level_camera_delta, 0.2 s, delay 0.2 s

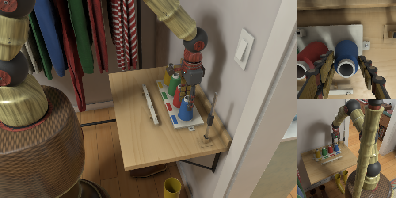R 156 678 739, 1 100 1, 22 0 -98, 47. Base. Camera 786, 0 67 74, 100 0 0

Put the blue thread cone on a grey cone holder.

R500500500500500500515 B500500500
